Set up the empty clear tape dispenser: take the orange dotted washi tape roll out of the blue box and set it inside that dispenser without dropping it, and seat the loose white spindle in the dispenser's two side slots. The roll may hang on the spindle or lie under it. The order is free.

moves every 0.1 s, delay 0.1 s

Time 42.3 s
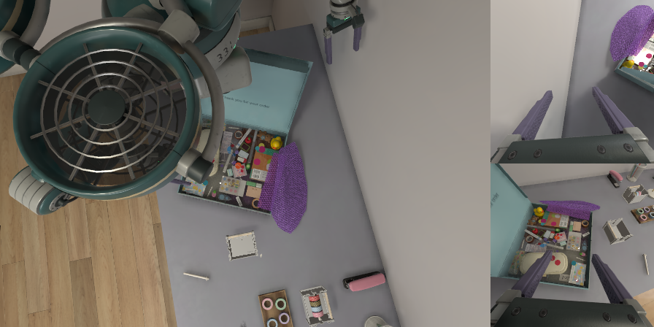C579 R459722284563577490484500401080e407631261 L579698370529590467410513458080e535629437

hold
L497499501501500502500
L492497502502500505500
L486494503503500509500
L480491505505499513500
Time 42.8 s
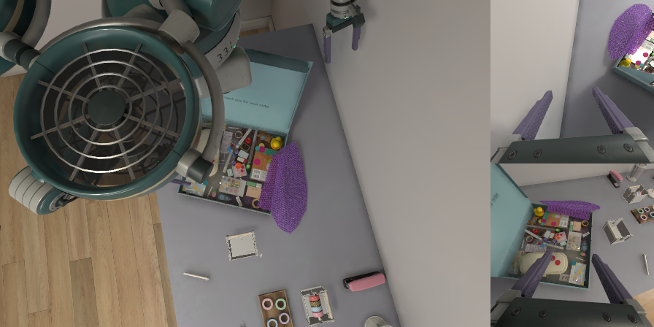C579 R459722284563577490484500401080e407631261 L577697371523592469410508458080e535629436

L476489506506499516500
L473488507507500518500
L472488507507500519500
L472487507507500519500
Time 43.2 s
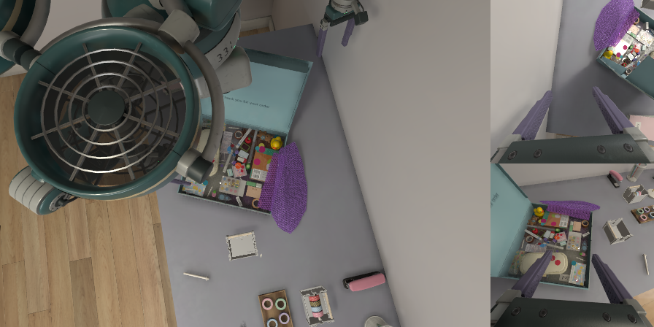C579 R459722284563577490484500401080e407631261 L566692374501597477410491457080e537629435

L472486507507500519500
L472486507507500519500
L472486507507499519500
L472486507507499519500
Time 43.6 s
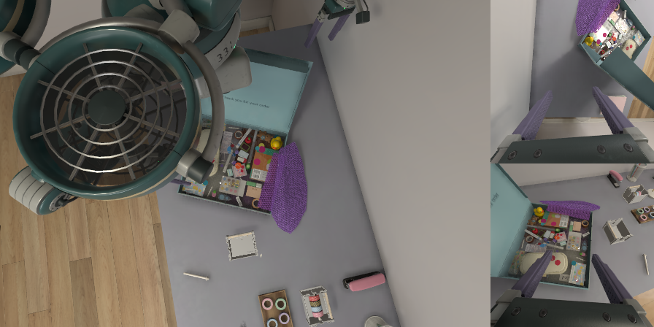C579 R459722284563577490484500401080e407631261 L555686376476596486415472455080e540631432

L474486507507500517500
L477487506506500516500
L482490505505500513500
L487493503503500509500
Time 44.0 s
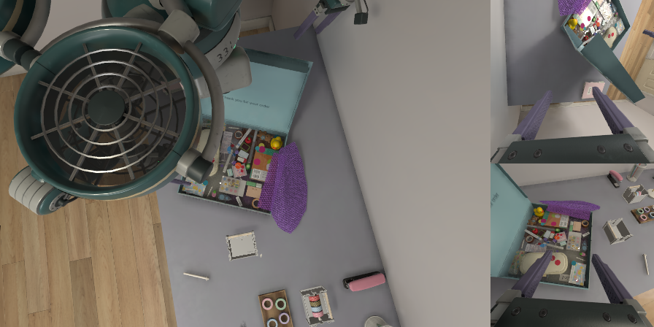C579 R459722284563577490484500401080e407631261 L546681379456590493423458452080e542633429

L492496502502500505500
hold
hold
R499501499500500500460
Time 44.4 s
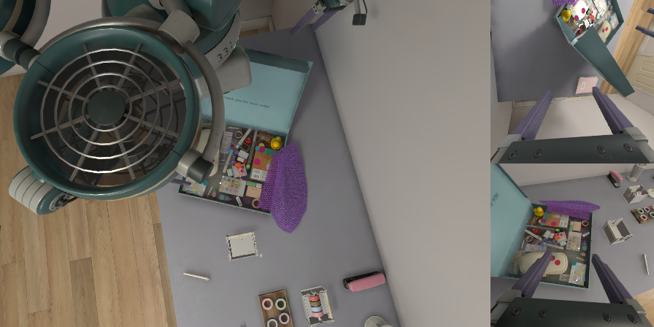C579 R459722284563577490484500401080e407631261 L544680379452588495425456451080e542633428

R496508496500500501460
R492516491500501501460
R488526485500502502500
R484534480501502503500
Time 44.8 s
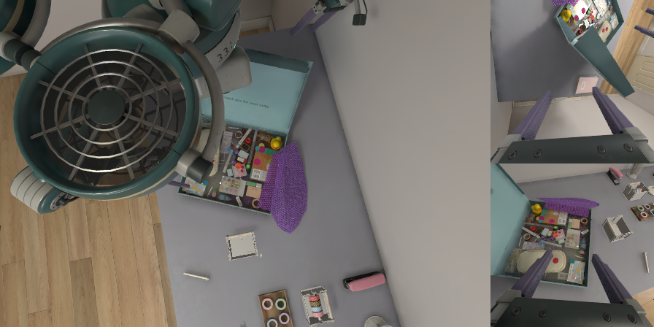C579 R457728280562577489483500402074e406634262 L544680379452588495425456451080e542633428

R481540476501502504460
R479541475501502504460
R480538477500503504468
R483534480500502504500
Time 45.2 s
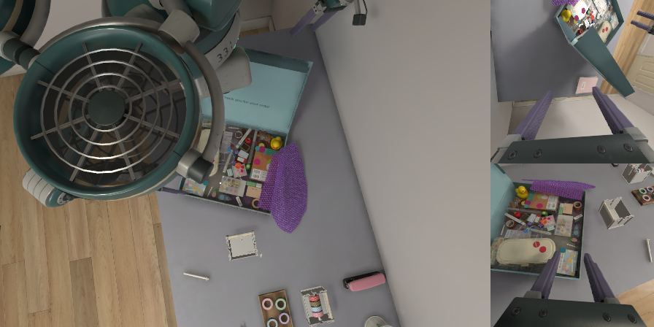C579 R449744271559580488480501402038e405642265 L544680379452588495425456451080e542633428

R487526485500502503500
R491518489
R494509495
hold
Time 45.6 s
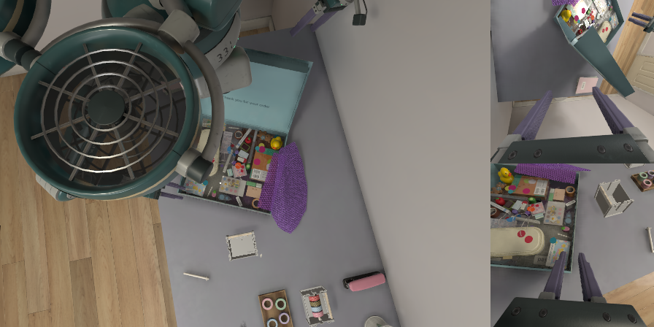C579 R446752267557582488478500402024e406648268 L544680379452588495425456451080e542633428

R499500499500500501500
hold
hold
R500500500
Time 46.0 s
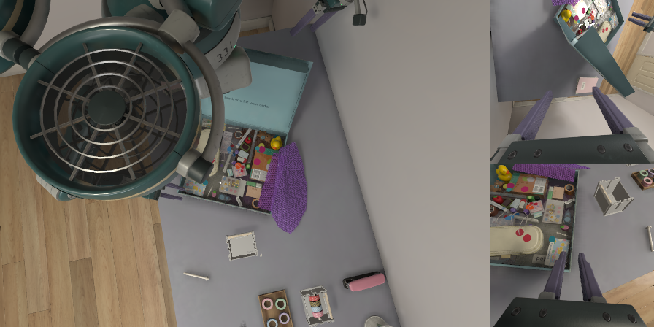C579 R445752266556582488478500402024e406648268 L544680379452588495425456451080e542633428

R501504500
R502512500
R504519500
R505524499500501500500
R504524499
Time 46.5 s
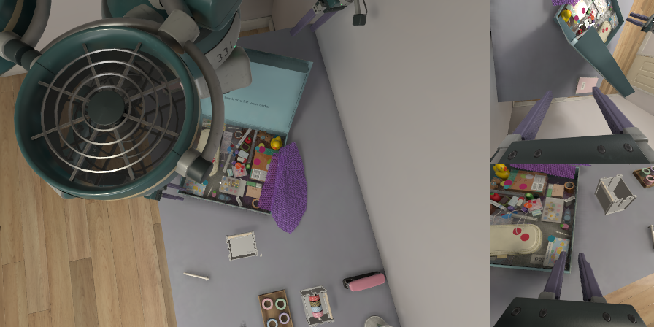C579 R447757266556582488478500402024e408654271 L544680379452588495425456451080e542633428

R503523499
R501520500
R500517500
R499511500
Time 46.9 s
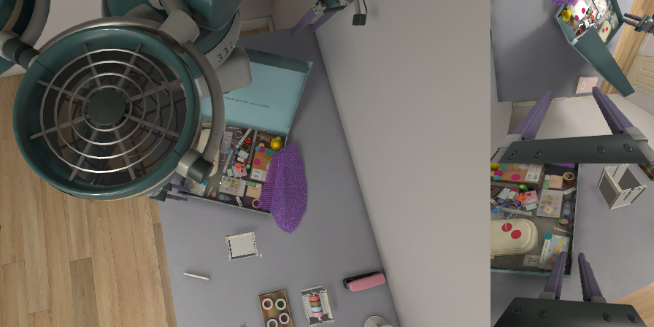C579 R448766266556582487478500403024e412662275 L544680379452588495425456451080e542633428

R499506499
hold
R500500500
hold
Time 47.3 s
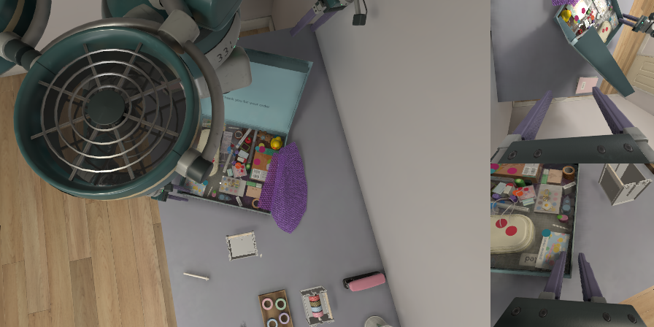C579 R447768266556582487478500403024e413663276 L544680379452588495425456451080e542633428

R500500500500500500496
hold
hold
hold
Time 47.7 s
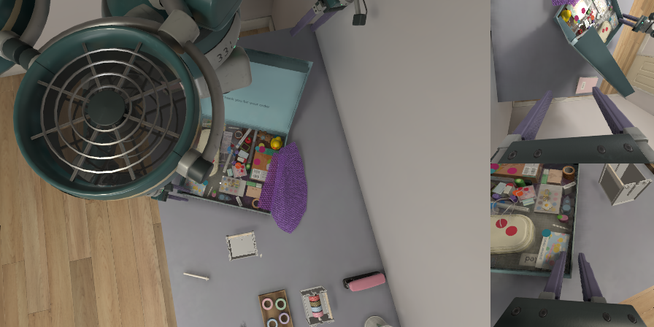C579 R448768266556582487478500403021e413663276 L544680379452588495425456451080e542633428

R500500500500500500496
hold
R500500500500500500496
hold
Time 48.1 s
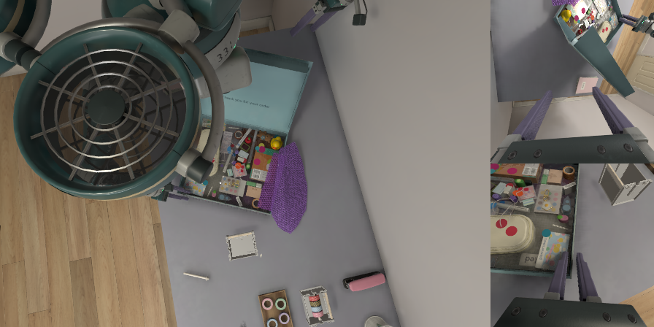C579 R448768266556582487478500403012e413663276 L544680379452588495425456451080e542633428

R500500500500500500497
hold
R500500500500500500497
hold
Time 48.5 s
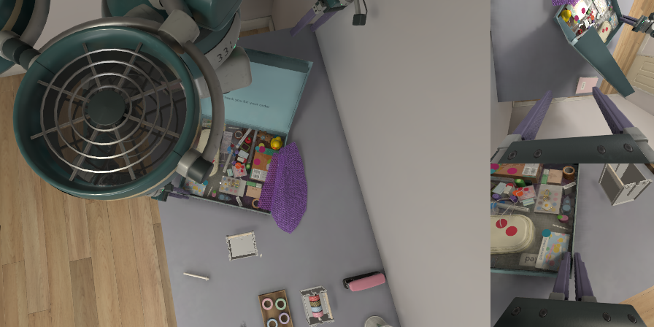C579 R448768266556582487478500403003e413663276 L544680379452588495425456451080e542633428

hold
hold
R500500500500500500497
hold
hold
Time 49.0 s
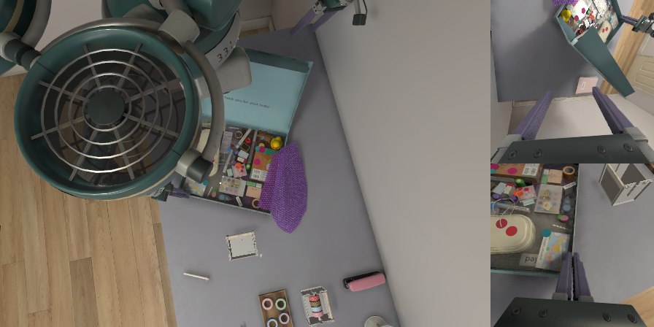C579 R448768266556582487478500403002e413663276 L544680379452588495425456451080e542633428

R499500501500500500506
hold
R499499502
R498499503
hold
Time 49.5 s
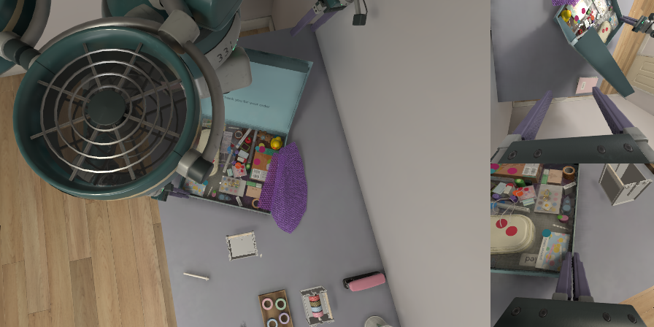C579 R447768266556582487477500403003e413663276 L544680379452588495425456451080e542633428

R499499503500500500500
hold
R499499503
R500499503500500500500
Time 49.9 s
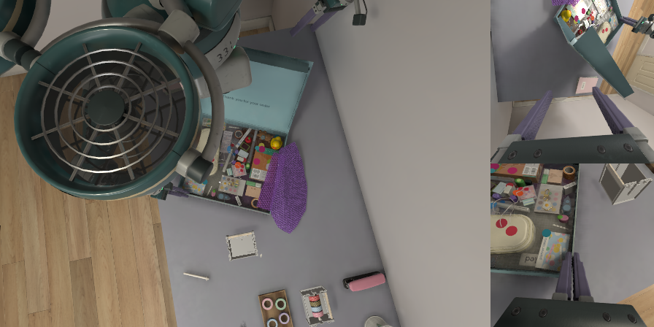C579 R447768267556582487477500403003e413663276 L544680379452588494425456451080e542633428

hold
R500499503500501500500
R501499504
R501499504
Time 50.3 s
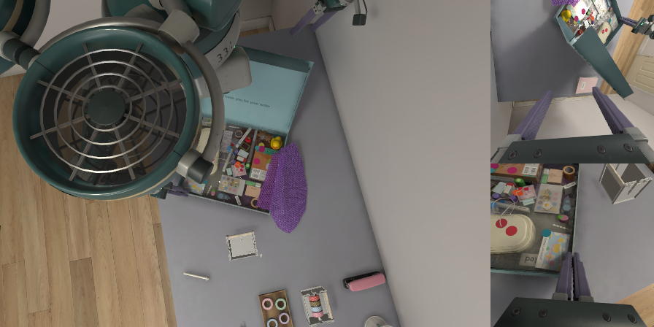C579 R446768268555582486476500403003e412663277 L544680379452588494425456451080e542633428

R501499504
R501499503
hold
hold
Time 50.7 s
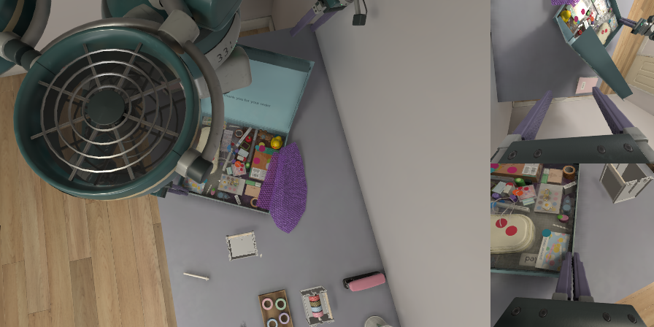C579 R446768269555582486475500403003e412663277 L544680379452588494425456451080e542633428

R502499505500501499500
R502499509501502499500
R502499511501503499500
R501499511500503499500
R500499512500503499500
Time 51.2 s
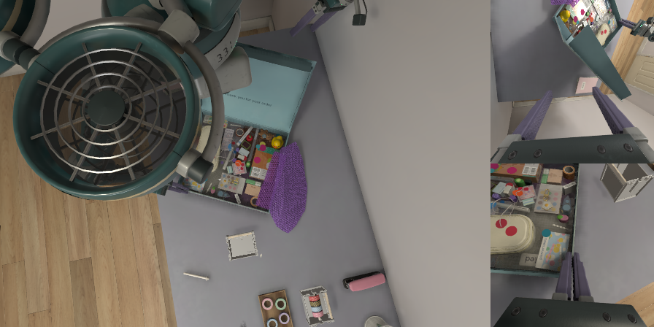C579 R446768271555582484473500404003e410663279 L544680379452588494425456451080e542633428

R500499513500503499500
R501499513500503499500
R501499514500503499500
R502499515500503499500
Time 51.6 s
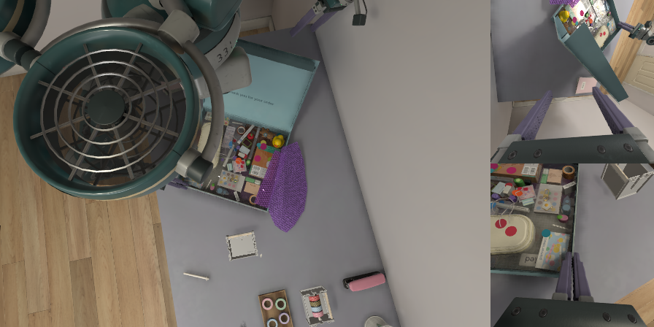C579 R446768276554582482469500405003e408664281 L544680379452588494425456451080e542633428

R501499515500504499500
R502499516500504499500
R501499515501504499500
R502499515501504499500
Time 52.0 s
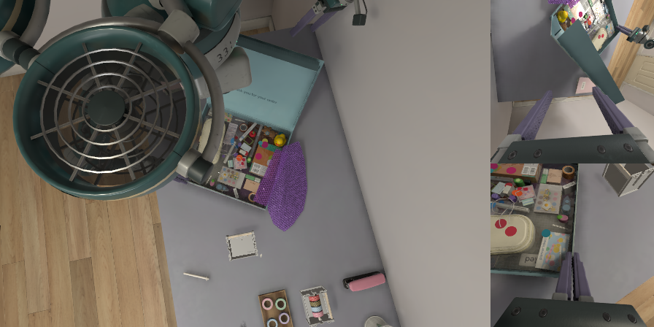C579 R445768281553582479464500407003e407664285 L544680379452588494425456451080e542633428

R501499515500504499500
R501499515500504500500
R502499514500504499500
R503499513500504499500
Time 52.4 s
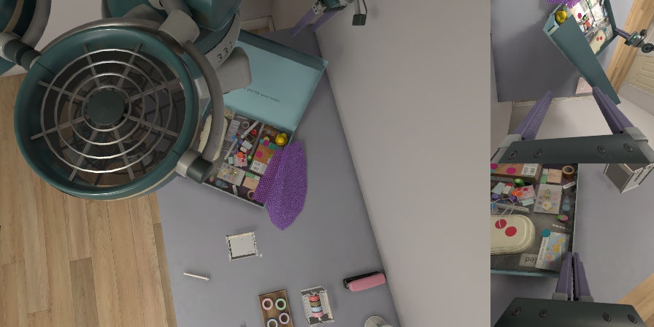C579 R445768287552582477460500408003e406665288 L544680379452588495425456451080e542633428

R502499512500503499500
R502499513500503499500
R502499511500503499500
R503499510500503499500
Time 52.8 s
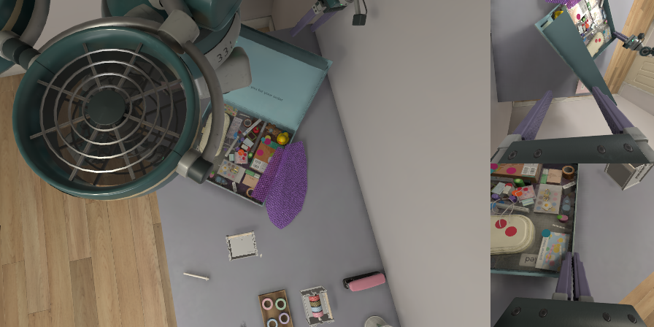C579 R445768291551582475456500410003e405666291 L544680379452588494425456451080e542633428

R503499508
R503499505
R502499503500501499500
hold
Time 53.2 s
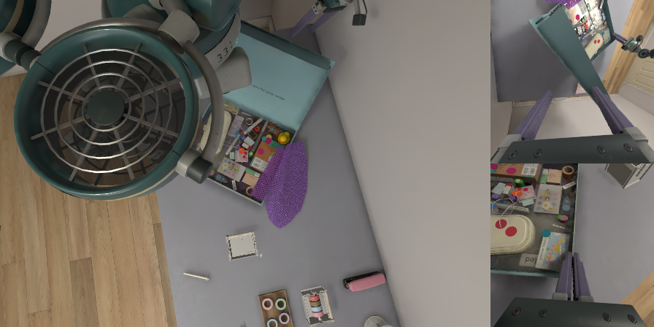C579 R445768293551582474455500411003e405667292 L544680379452588494425456451080e542633428

hold
R502499502500501499516
hold
hold
hold
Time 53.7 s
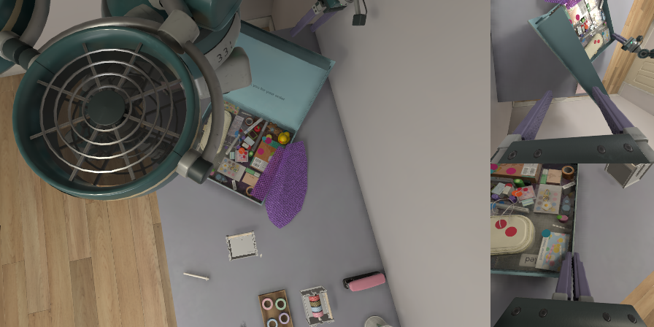C579 R446768294551582474454500411007e405667293 L544680379452588494425456451080e542633428

hold
R500500500500500500500
R500498500 L500500502
R500489500 L498504510
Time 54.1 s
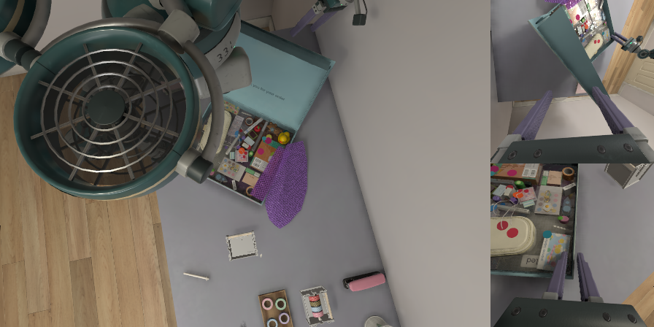C579 R446767294551582474454500411019e405666293 L544680379452588495425456451080e542633428

R501479499500501500500 L495509520
R508472496503506500500 L493514531
R517472492506512499500 L492515537
R528482489510520498500 L494513533
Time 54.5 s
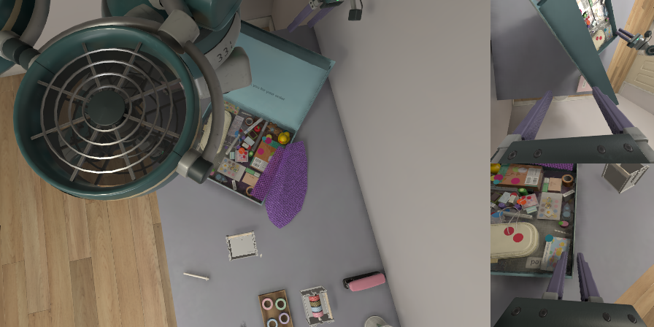C579 R448759293550583473449503414019e400660288 L542684388452588494425456451080e536627436

R534494487513525498500 L495510524
R539500485514527497500 L498505513
R539501485514527498500 L499502505
R538502486515528498500
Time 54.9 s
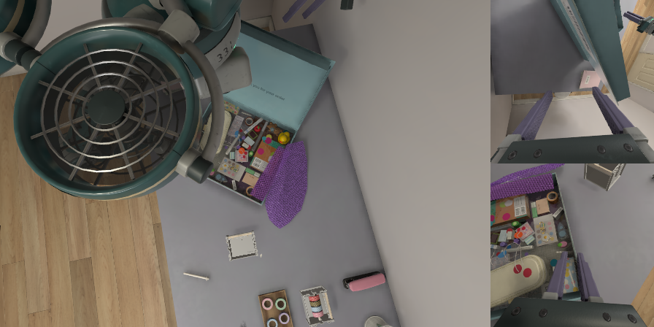C579 R461756288543586472425517436019e405663286 L540687396452588494425456451080e532622440

R538502486515528498500
R538502487515528498500
R538502486514528498500
R537502487514527498500
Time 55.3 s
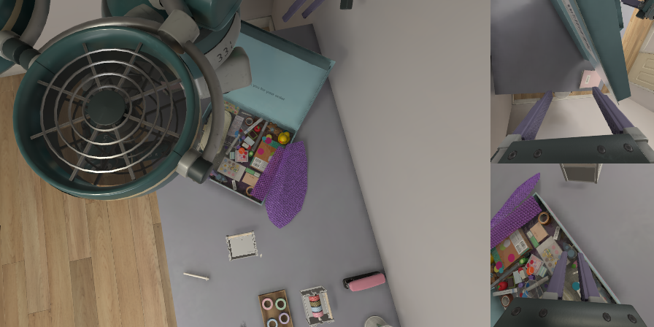C579 R476757282535590475408528474019e415670285 L540688396452588495425456451080e532622440

R537502487514528498500
R538502487514527498500
R536502488514526498500
R532501489512523498500
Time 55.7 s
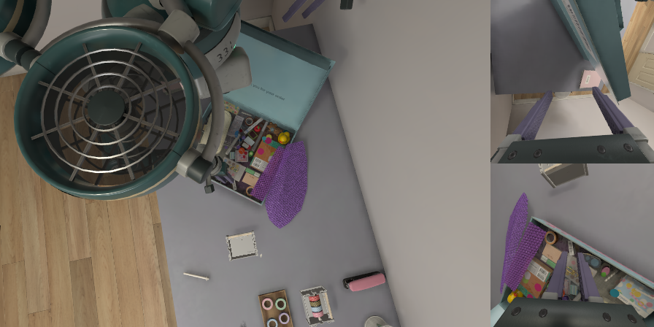C579 R491758277529594481406532515019e427675285 L540687396452588495425456451080e533622440

R526501491510519499500
R519500494507514499500
R512500496505509499500
R506500499
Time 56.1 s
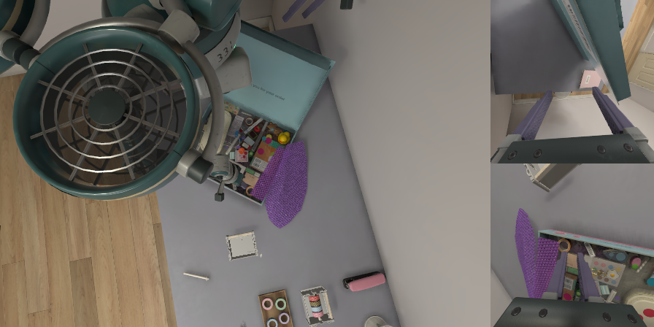C579 R501758274527595486414530541019e436677286 L540687396452588495425456451080e533622440

R502500499
hold
hold
hold
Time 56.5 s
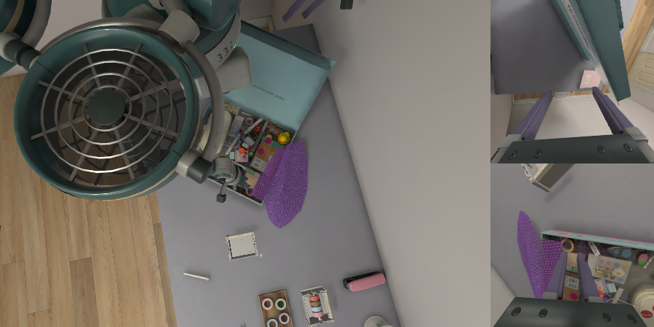C579 R502758274527596487415530543019e436677286 L540687396452588495425456451080e533622440

R502510498
R504521496499499501500
R506526496
R506524496
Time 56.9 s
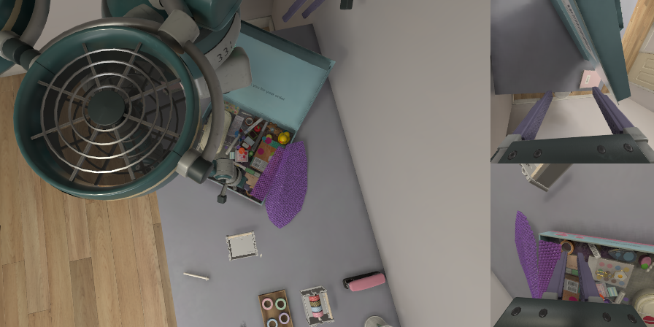C579 R503764273526596487414529542019e441677287 L540687396452588495425456451080e533622440

R506522497
R505519497
R503511498
R501504499
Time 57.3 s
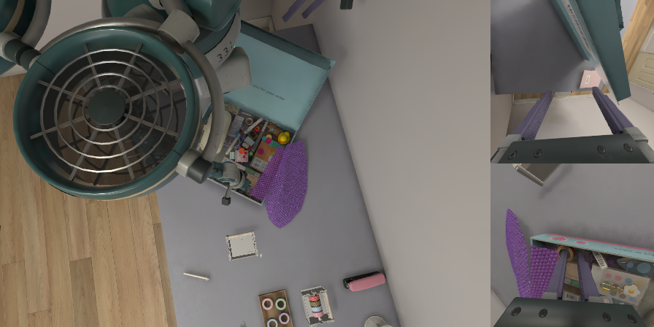C579 R505772272526596487414529542019e449677289 L540687396452588495425456451080e533622440

hold
R500500500500500500496
hold
hold
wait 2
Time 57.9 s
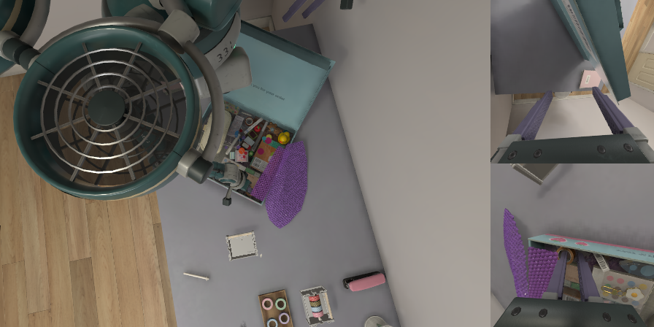C579 R505772272526596487414529542017e450677289 L540687396452588495425456451080e533622440

R500500500500500500496
hold
R500501500500500500497
hold
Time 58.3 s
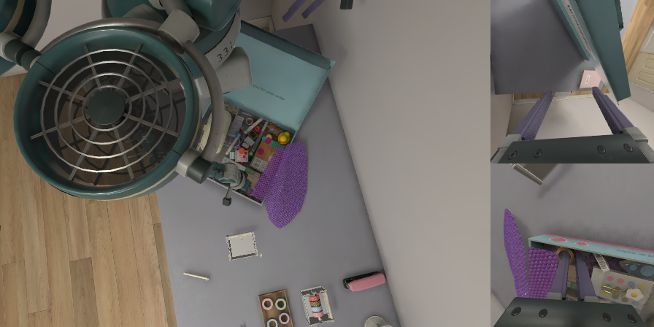C579 R505772272526596487414529542011e449677289 L540687396452588495425456451080e533622440

hold
R501501500500500500497
hold
hold
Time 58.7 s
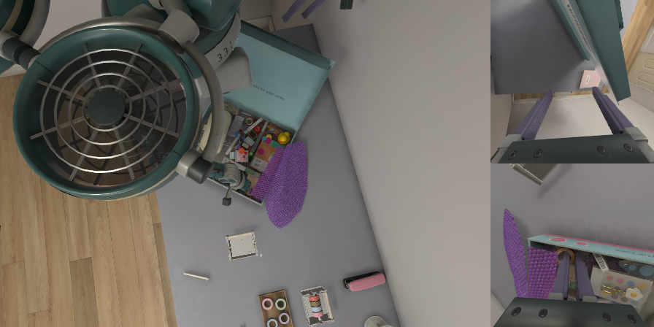C579 R505772272526596487414529542009e450677289 L540688396452588495425456451080e533622440

R495496503
R489490506
R486479506
R489468504
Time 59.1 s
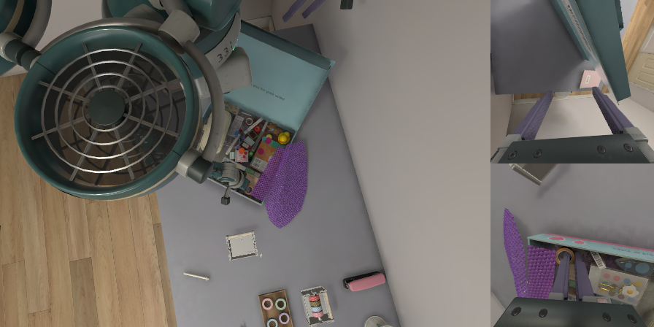C579 R502770273526596487414529542009e442678288 L540687396452588494425456451080e533622440

R492457499499499500500
R492452493499498501500
R495453478497496503500
R497458464496494505500
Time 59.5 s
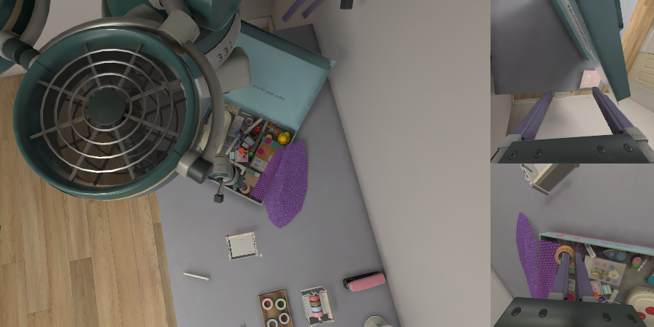C579 R499753272526596486413529540009e432674281 L540687396452588494425456451080e533622440

R500463455495493506500
R500466453494492506500
R500467452494492506500
R500468453494492505500
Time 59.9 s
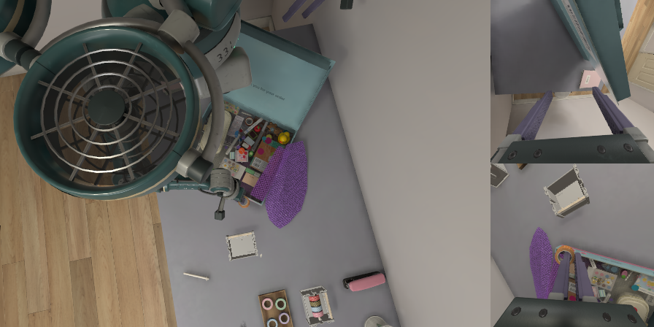C579 R499738255520596481408525529009e433667270 L540687396452588494425456451080e532622440

R500468453494493505500
R500467453494493506500
R500467453494492506500
R500467453494492506500
